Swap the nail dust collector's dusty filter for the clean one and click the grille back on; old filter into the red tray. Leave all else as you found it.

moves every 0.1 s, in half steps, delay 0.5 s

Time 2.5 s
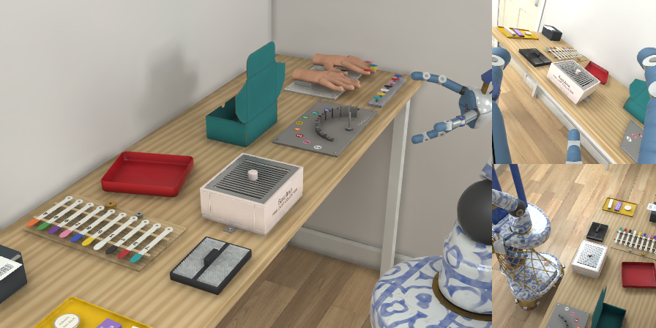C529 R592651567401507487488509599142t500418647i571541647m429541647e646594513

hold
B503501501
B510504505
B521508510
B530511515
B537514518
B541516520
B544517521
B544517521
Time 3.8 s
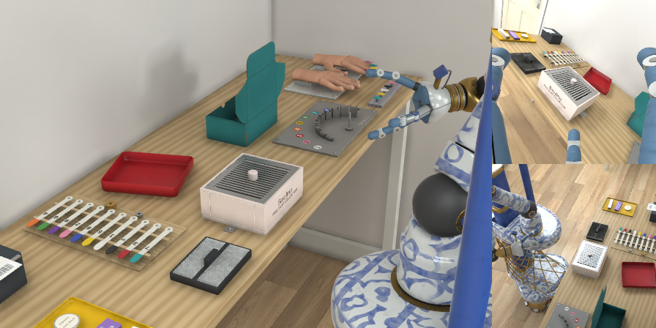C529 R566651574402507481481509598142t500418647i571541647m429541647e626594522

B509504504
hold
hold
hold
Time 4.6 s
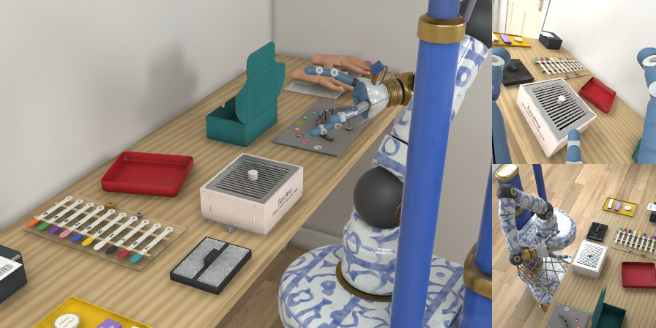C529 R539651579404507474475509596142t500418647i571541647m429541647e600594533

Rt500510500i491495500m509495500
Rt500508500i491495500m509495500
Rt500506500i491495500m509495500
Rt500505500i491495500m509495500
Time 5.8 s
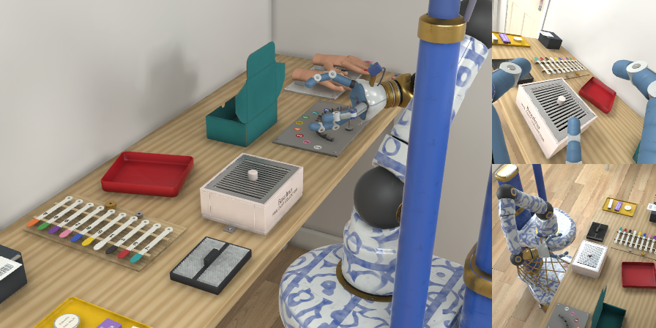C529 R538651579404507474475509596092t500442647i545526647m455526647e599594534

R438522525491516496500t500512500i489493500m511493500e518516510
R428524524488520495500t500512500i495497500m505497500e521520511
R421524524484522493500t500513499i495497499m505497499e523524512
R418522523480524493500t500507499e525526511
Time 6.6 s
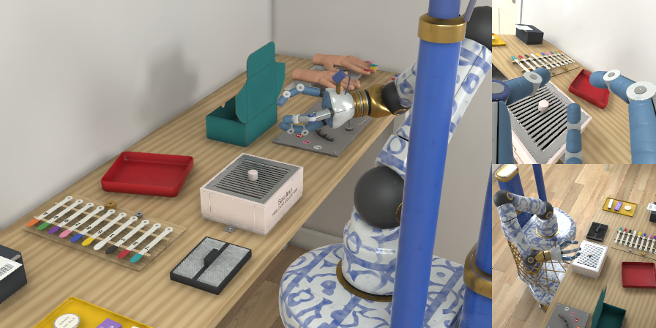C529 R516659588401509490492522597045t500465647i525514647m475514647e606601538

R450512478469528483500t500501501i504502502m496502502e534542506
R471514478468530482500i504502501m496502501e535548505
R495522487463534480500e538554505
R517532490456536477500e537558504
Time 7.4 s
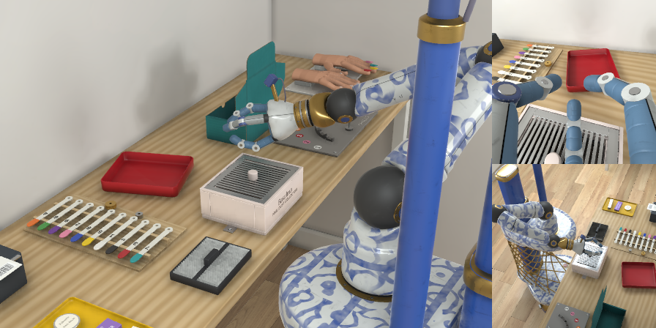C529 R492668587409533524539558571034t500474647i521512646m479512646e620619543

R505506492447558473500e446466534
R508498486458556476500e449468528
R508492482466552478500e453470523
R509488481473546481500e457474518
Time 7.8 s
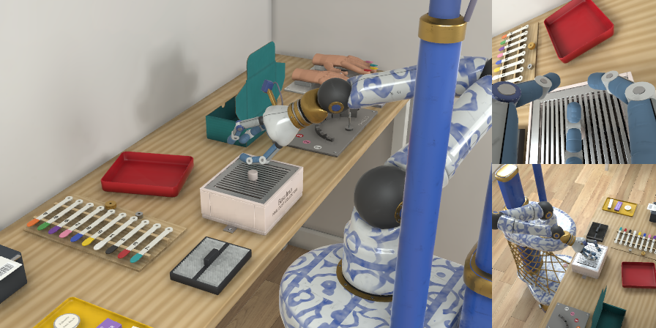C529 R496677585428564527569569522037t500474647i523513646m477513646e619623548

R509486481479540484500e464480514
R509486483486534488500e469484511
R507490484489526490500e476488510
R506492490493518492500e482490506
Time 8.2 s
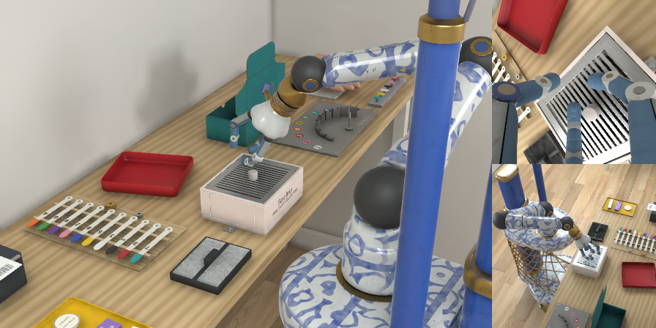C529 R498677582453584527578554468037t500474647i523513646m477513646e608617554

R502494496497508495500e489494502
hold
R500500500500500500500
hold
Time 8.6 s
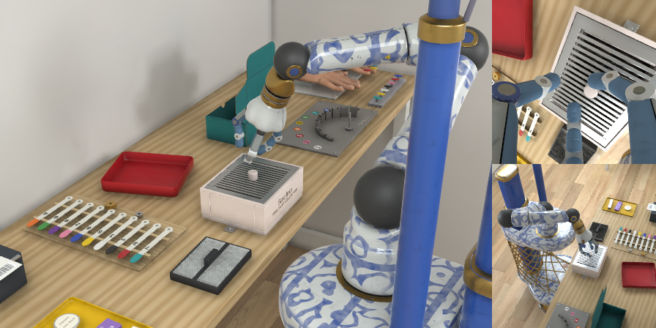C529 R501675578468591526570541442037t500474647i523513646m477513646e602613557

hold
R501514495
R503530489
R503544489
R504550491499500498500t500503500i498499500m502499500
R501540495t500505500i496498500m504498500
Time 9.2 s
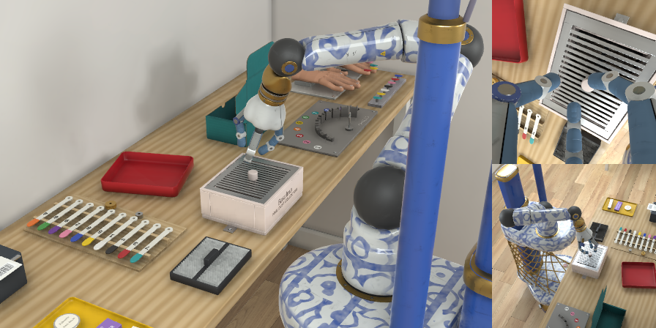C529 R501674577471592526569539439037t500474647i523513646m477513646e601613557

R499526498t500505500
R499514498t500505500i496498500m504498500
Rt500505500i496498500m504498500
Rt500505500
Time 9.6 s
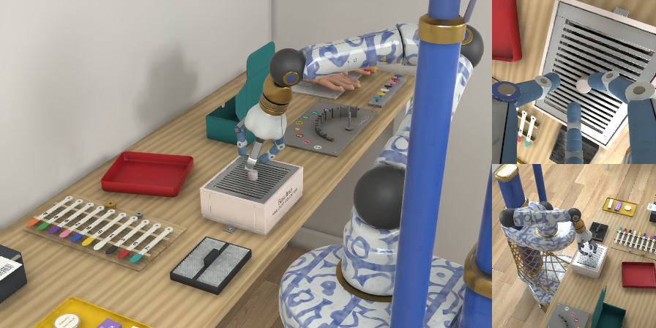C529 R502682575471592526569539439037t500474647i523513646m477513646e600613558

Rt500505500i496499501m504499501
R501502502t500505500i496499501m503499501
Rt500500499i500501500m504499500
Rt500500499m505498500
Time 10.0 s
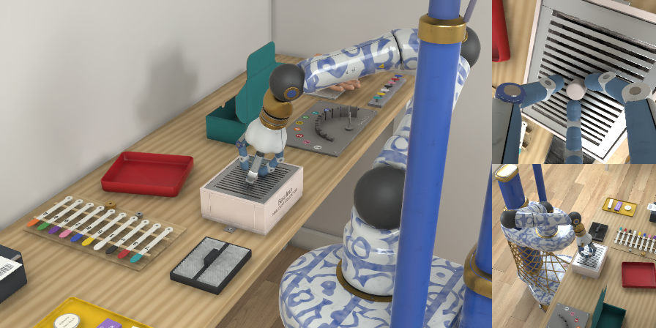C529 R502686575471592526569538439028t500479647i520510646m481511646e600613558

Rt500503498i498500499m502500499
Rt500521490i476488487m521489487
Rt500535477i460478466m537479466
Rt500543464i454474446m545475446
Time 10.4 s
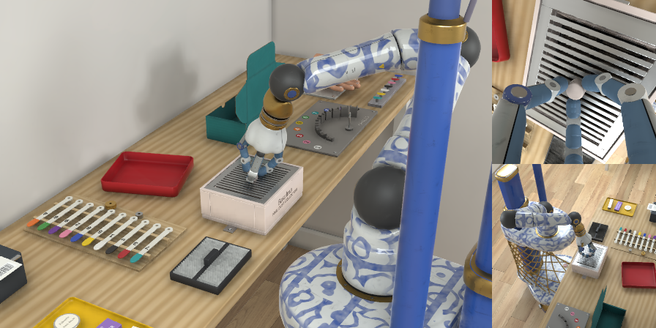C529 R502686575472592526569538439020t500484647i517509647m484509647e600613558

R500494500t500541465i455474447
R500488500t500540466m544475447
R500480500t500534471i455474448
R500468500e505500497
R502468499
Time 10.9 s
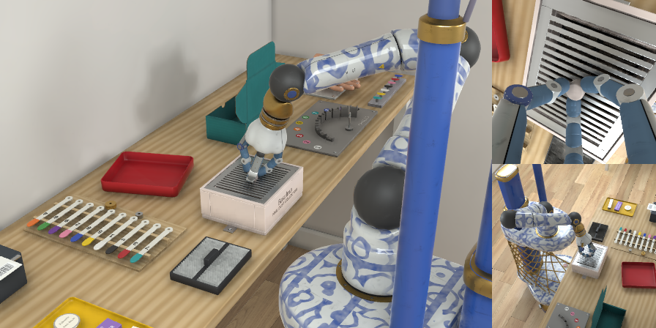C529 R502687575471592526569538439014t500487646i515508646m487507646e600614558

R498476501
R500484500
hold
hold
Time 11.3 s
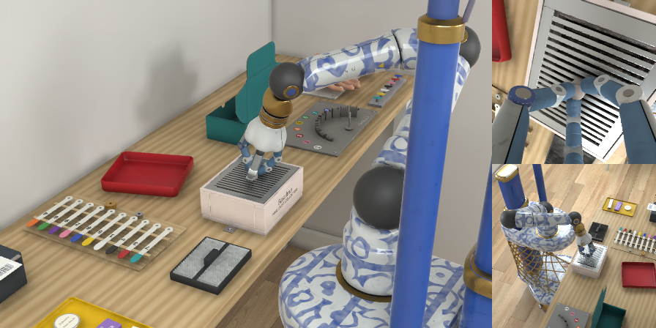C529 R502683575471592526569538439010t500492643i514509645m487507646e600613558

hold
R504488507
R511478519
R525478543501500502500
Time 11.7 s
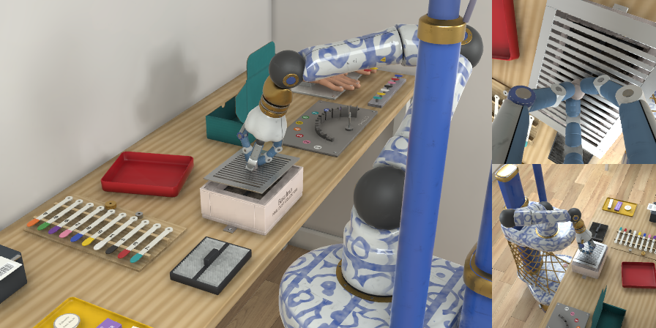C529 R502679575471592526569538439010t500492643i514509645m487506646e601613557

R539480565501498502500
R550484580
R553492585
R552498588e528538504
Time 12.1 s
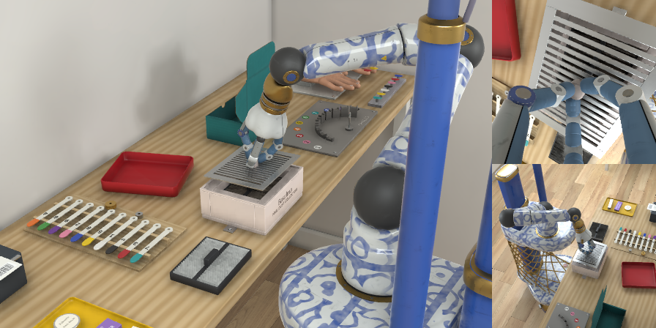C529 R503677577471592525569538439010t500492643i514509645m487506646e602613557

R552500588503500501500
R551510586503498501500
R548526581503498501500
R541552569
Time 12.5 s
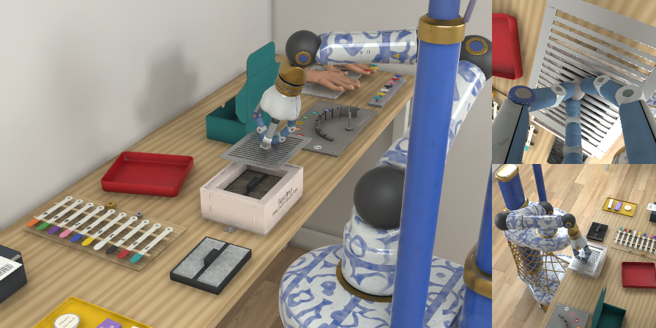C529 R513674593470592525570539440010t500492643i514509645m487506646e610620555

R531574552503500501500e516552511
R518586531
R510590517501500502500
R503574505
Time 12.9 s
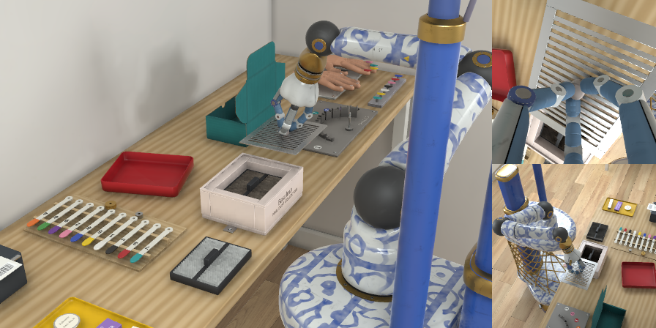C529 R523676610469592525570540441010t500492643i514509645m487506646e613627557

R500554500t500527479i463477465m539480464
R499536498t500510494i485491491m516492491
R499522498t500499500i500500501m500500501e504516502
Rt500499500i501501500m499501500
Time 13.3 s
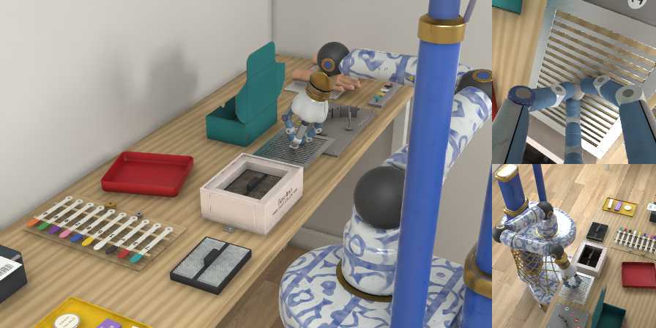C529 R529695621468591526570541441010t500492643i514509645m487506646e617640560

Rt500498500m499501499
R500504500t500498500i501501499m499501499
Rt500492501i504503499m496503499
Rt500484503i509505500m492506500
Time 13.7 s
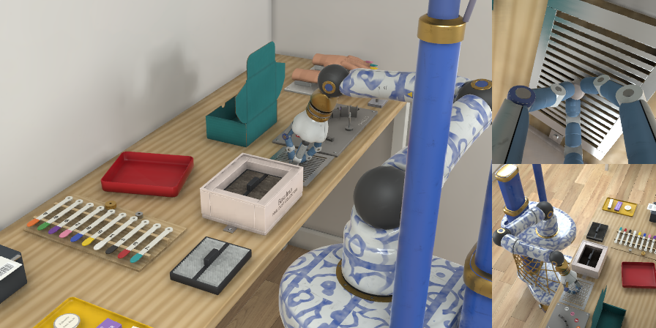C529 R529704621468591526570542441011t500492643i515509646m486507646e618644560

Rt500481504i507504501m493505501
Rt500484503i504502501m496503501
R500498500t500495502i503501502m498502501
R500488500t500501501i503501502m498502501
R499474498502500499500i503501502m498502501
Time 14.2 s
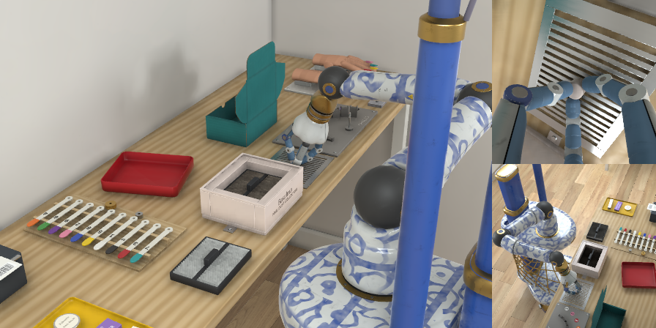C529 R529704621468591526570542441019t500487643i518511645m483509646e618644560

R498458497508500498500i501501500m499501500
R497450495516500495500
R493448488525502492500i499500500e500456481
R489446481531502489500i499500500e497450479
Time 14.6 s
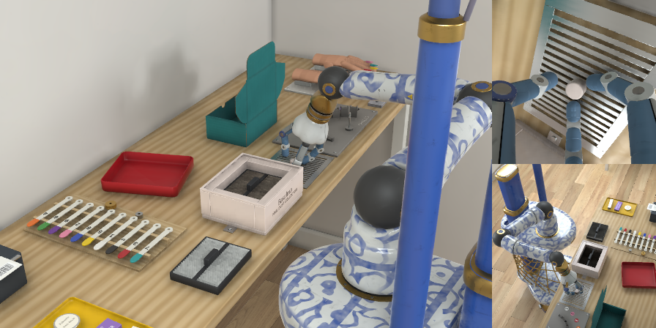C529 R529704621468591526570541441037t500470646i521513646m478512646e618644560

R484452472531502489500
R481460467529502490500
R481470467518500492500
R480476466503496494500
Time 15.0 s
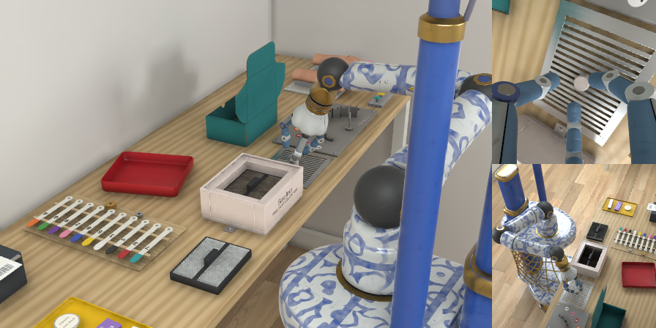C529 R529694620471589534571544445038t500473647i524514647m477513647e618635557

R470478453490494492500
R461480437482494490500e461470516
R458486432479496489500e455474522
R459494434479496489500
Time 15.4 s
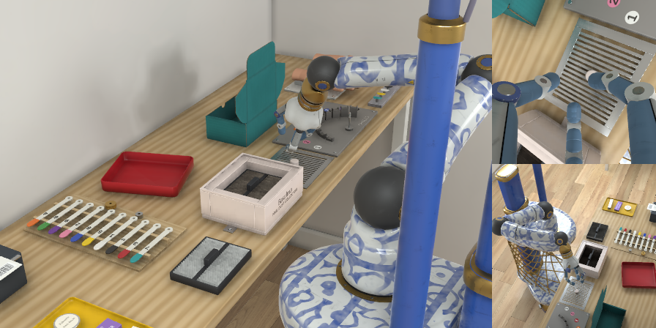C529 R525684614478581554574550454038t500473647i523514647m477513647e615624554

R455498427479496489500
R450502420474496487500
R452504424471494487500e436490533
R457506435466494485500
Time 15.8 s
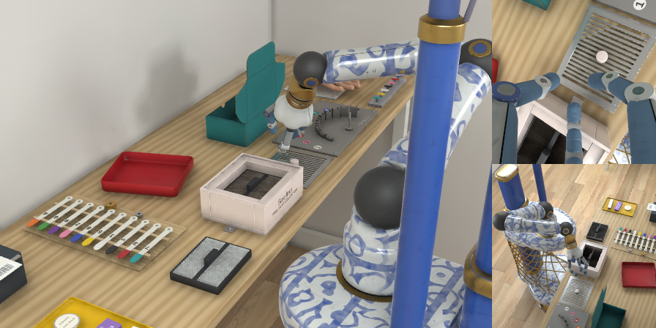C529 R519680604481585549578543454038t500473647i523514647m477513647e610619555

R468510454464494486500
R478510471465496488500
R489508486472496491500
R495506496480496493500
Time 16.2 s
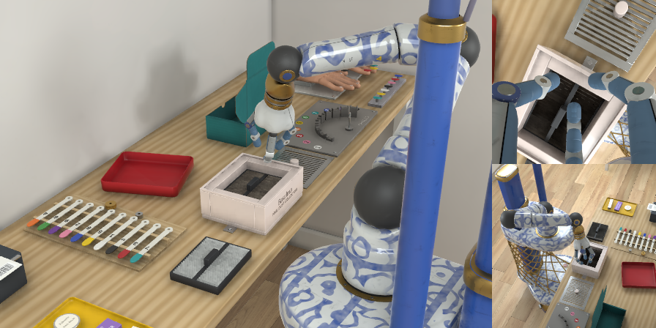C529 R508680585489594531583526451038t500473647i523514647m477513647e594612561

R499504498
R500502500497500499500
hold
hold
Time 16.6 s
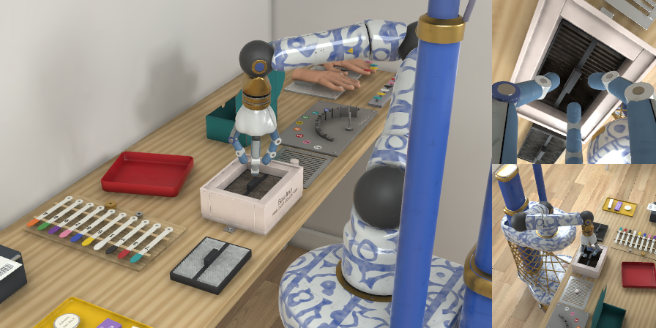C529 R502682575498600506587505450038t500473647i523514647m477514647e584615568

R502510499
R501524497
R501536497
R501542497t500504500i497498500m502499500
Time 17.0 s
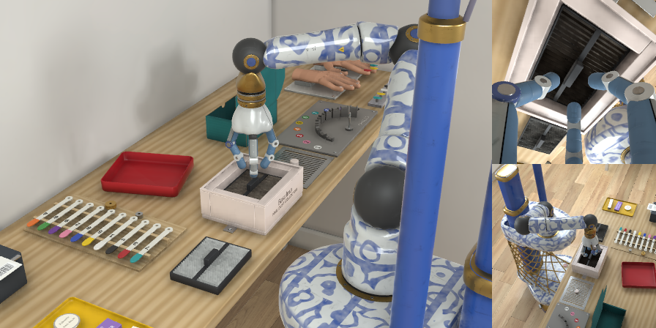C529 R502683575500600500587500451038t500473647i523514647m477514647e583616569

R502534499t500506500i495497500m504498500e502518511
R500520500t500506500i495497500
R500508500t500506500i495497500m504498500
R500502500t500506500i495497500m504497500
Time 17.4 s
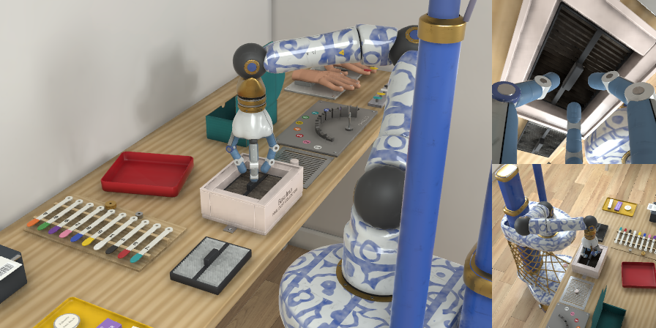C529 R502687575500600500587500451038t500473647i523514647m477514647e583617570

Rt500506500i495497500m504497500
Rt500506500i495497500m504497500
Rt500501499i495496499m504498500
Rt500500499i494496499m501500500
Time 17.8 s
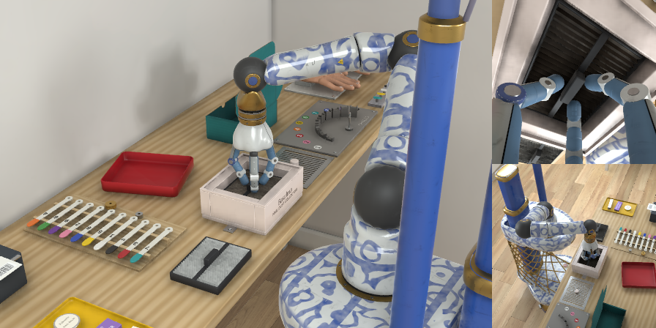C529 R502693574500600500587500451028t500479647i519511647m480512647e583620572

Ri494495499
Ri494496499
Ri494496499m499500500
Ri494495499
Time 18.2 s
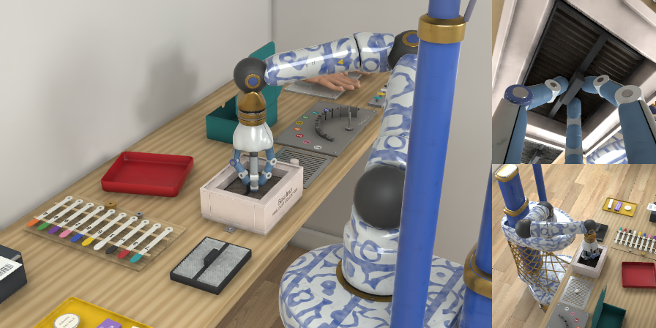C529 R502693574500600500587500451018t500484648i514509648m484510647e583620572

Ri494495499
Rm501499499
Rt500510495i487491491m512493494
Rt500519490i477485482m522487486
R497500499t500525486i471481474m527484480
R499486498i478481479m520486485
R499470498m518486486
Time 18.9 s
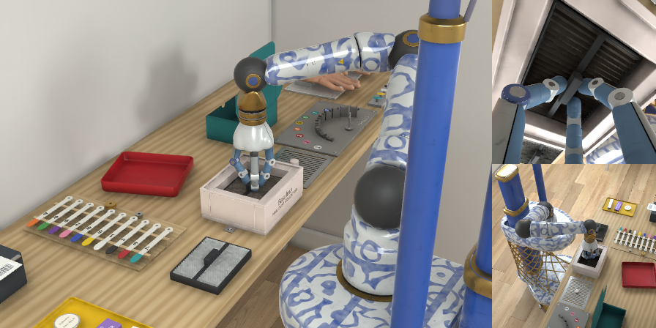C529 R502693575500600500587500451016t500482647i509507649m484509647e583620572

R500452500i479481481m520486485
R498440501
R490448506500498500500
R478462513500496500500
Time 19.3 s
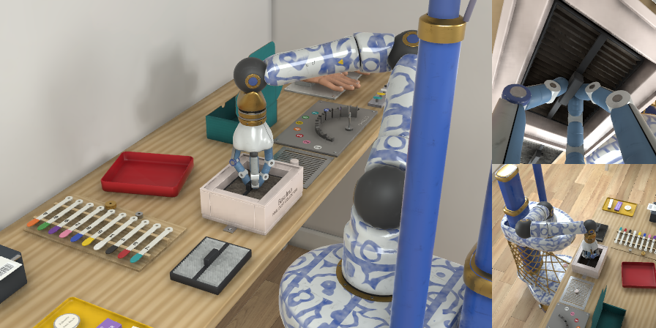C529 R502693575500600500587500451006t500485646i503507645m492507643e583620572

R452476528500494500500i480480481e450506518
R428482543500492500500e426514528
R414488551500490500500
R410494553500492500500
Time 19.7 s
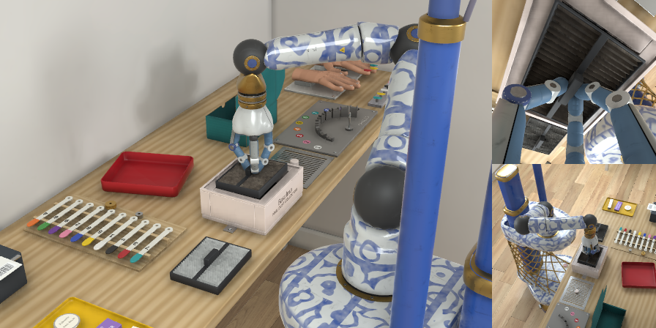C529 R502682575500600500587500451005t500485646i503506645m493507643e583616569

R409496554503494501500
R409500554503492501500
R411504555501492502500i481480481e399534506
R410510556503490501500e395540499
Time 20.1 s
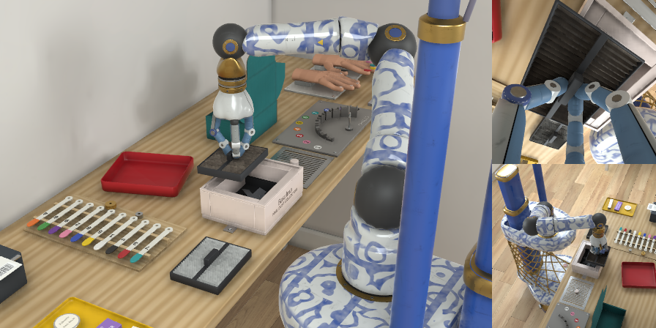C529 R487676583500600499590499457005t500484646i503506645m493506643e568617573

R410520553503488501500
R414530551503486501500
R429546542504482502500t499524486i482479481
R445558533504482502500
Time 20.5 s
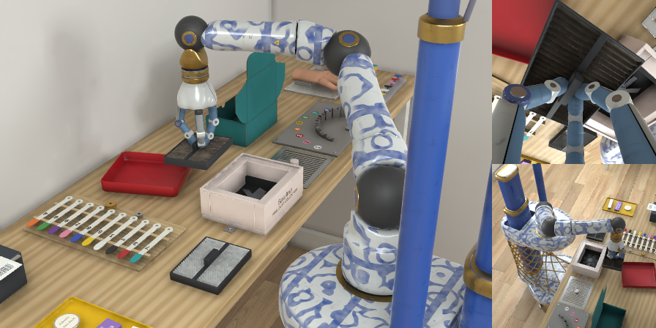C529 R467676595501600499593499462005t500484646i503506645m493506643e545623576

R470548520503486501500
R486534508503490501500
R498518504
Rt499524486i483478482
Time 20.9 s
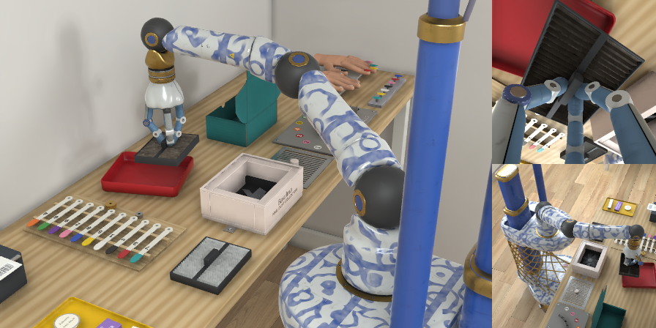C529 R451681605501600498596499471005t500484646i503506645m493506643e526630573

R500500500
Rt500523487i477483478
R500500500
R501508502499500503500
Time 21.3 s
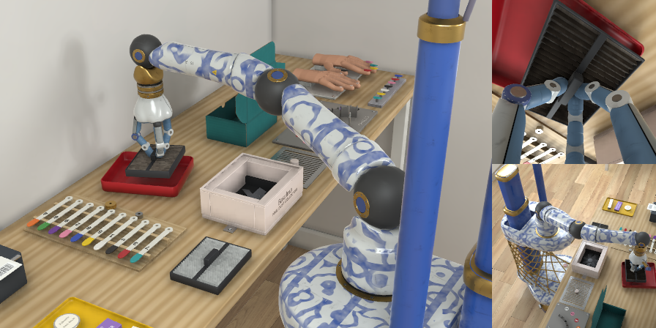C529 R445691609501600500598499480005t500484646i503506645m493506643e516638571

R504520502499502503500
R505532501499502503500
R502540499t500517491i482486485m515490489
R500534500t500506498i494495496m506496497
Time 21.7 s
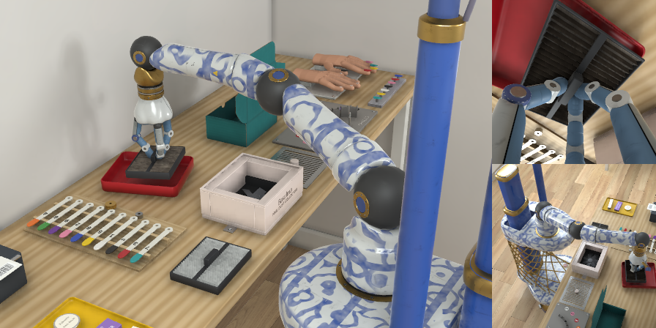C529 R445691609500600500598500480005t500484646i503506645m493506643e516638571

R500524500t500499500i501500500m499500500
Rt500499500i501501500m499501500
Rt500498500i501501500m499501500
Rt500498499i502501499m498501499
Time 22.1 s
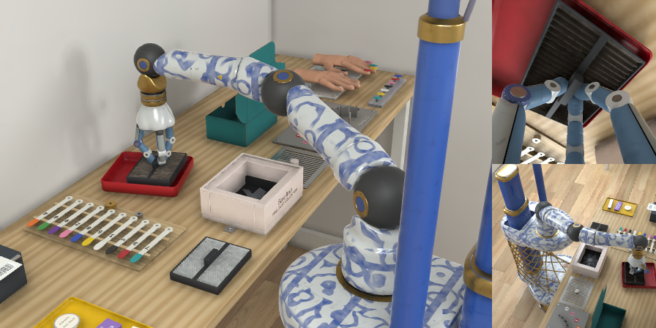C529 R446698609498600500598501479005t500484646i503506645m493506643e520641573

R500502500t500494500i506502500m495502501
Rt500488500i516506501m489505502
Rt500486500i516506501m489504502
Rt500487501i517505501m491503502
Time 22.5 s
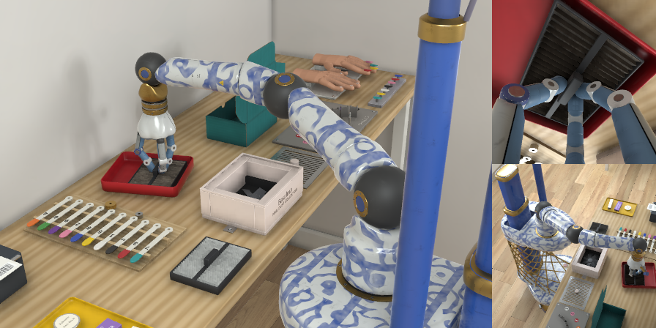C529 R446701609498600500598502479010t500482647i505508646m491508644e520642574

R500498500i514504501m495502501
R501488502t500499501i508502501
R501474502t500504500i501500501m498501501
R499464498502502503500
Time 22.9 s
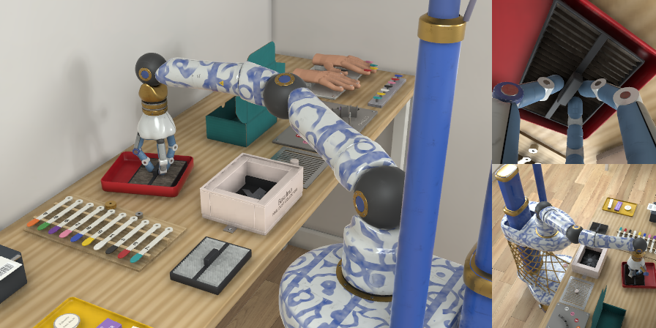C529 R446701609498600500598502479028t500473646i515511645m483511645e520642574

R501460495504502507500t500505500i497499500
R508454486509502515500t500504499i495498498m504497498
R514450476514504524500t500513496i484491493m516491493
R520454463515506529500t500501500i498499500m502499500e603458521
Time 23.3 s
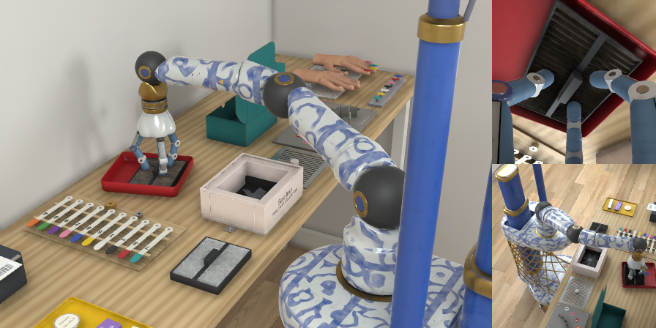C529 R446698609498600500598502479043t500467647i526514646m478513646e520641574

R522462450516506530500t500508497i490495496m509495496e606462514
R525470441517506532500t500495502i508505503m491505503
R529478432516506530500i507504503
R532486421515506529500m491505503
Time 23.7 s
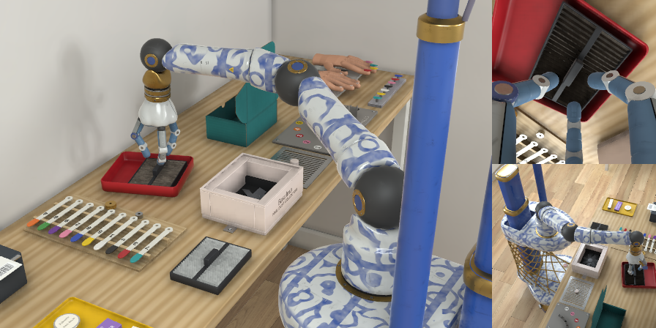C529 R446690607490599506597511478035t500472646i522512646m479512646e526635575

R533492415513506530500t500498501e578462479
R531496423510504524500i501501500e560472480
R526498434508502518500e540478481
R525500432507504517500e531478482
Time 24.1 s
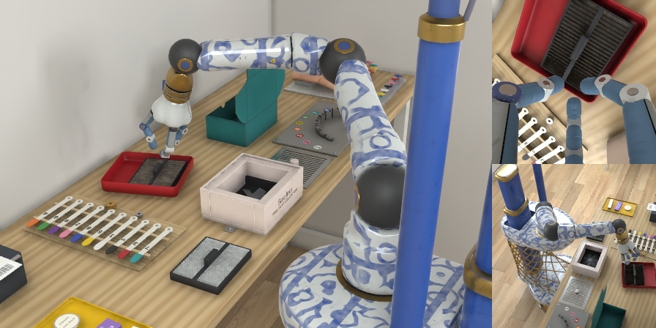C529 R451682596468593520590536477024t500477645i517510644m484509644e549626578

R529500427506504515500
R528500433502504508500
R523500437497504499500
R525500429490504492500
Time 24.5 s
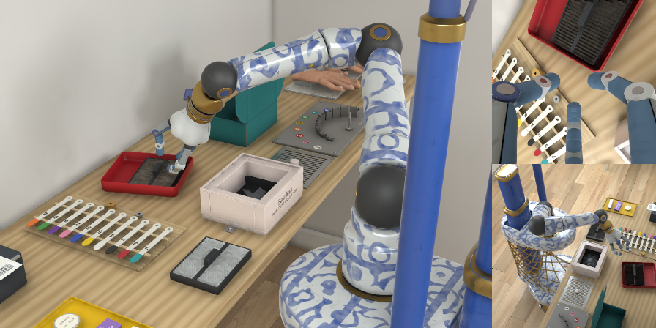C529 R457680579452582531580555478036t500474646i523513647m477513646e566617573

R529500420486504485500e482478485
R528500425488504484500e478482487
R524500435489504486500e478484487
R527502428488504484500e474482487
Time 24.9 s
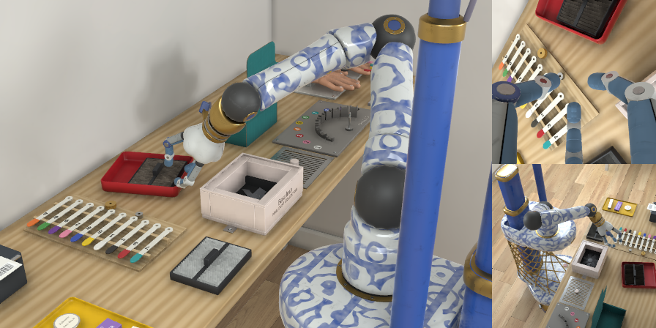C529 R464680562447577535575562477037t500474646i523513646m477513646e571610568

R530504417486504480500e465482488
R529510415481504476500
R528516421479504473500
R521520434477506469500
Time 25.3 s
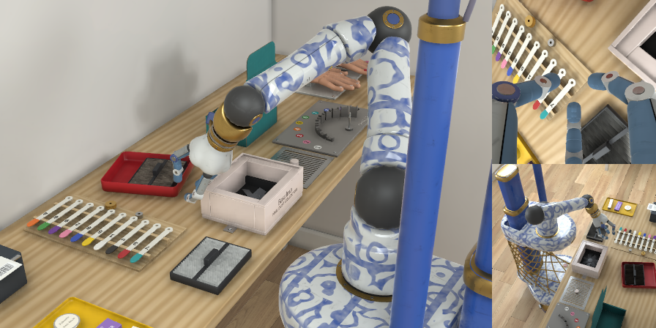C529 R470680546456584530580552470037t500474646i523513646m477513646e567605564

R514524450475506470500
R509528469477504472500
R505530481478504471500
R501524490482502478500
